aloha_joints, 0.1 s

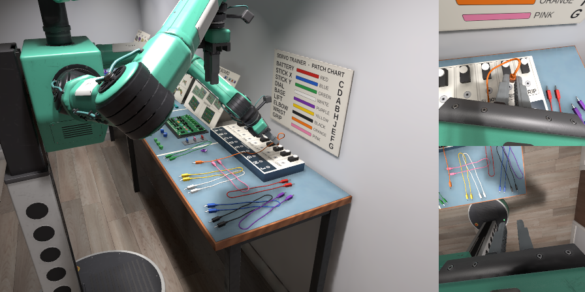R joints 154 76 -116 119 -58 115 -134, 373 -408 454, 0 0 -100, 0 -100 0, 19. L joints 94 -11 -120 63 -121 44 -99, 739 -202 116, 66 -23 -72, -33 -95 0, 10. Torso joints 693. Base. Camera 27 -1152 669, 40 80 -44, 90 -44 0
[1.641, -0.196, -2.099, 1.101, -2.109, 0.776, -1.735, 0.09, 2.684, 1.331, -2.018, 2.074, -1.019, 2.002, -2.333, 0.18, 0.693, 0.000, 0.000, 0.000]

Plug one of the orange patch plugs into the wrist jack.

[1.598, -0.204, -2.115, 1.073, -2.167, 0.747, -1.707, 0.00, 2.686, 1.331, -2.016, 2.074, -1.017, 2.005, -2.332, 0.18, 0.692, 0.000, 0.000, 0.000]
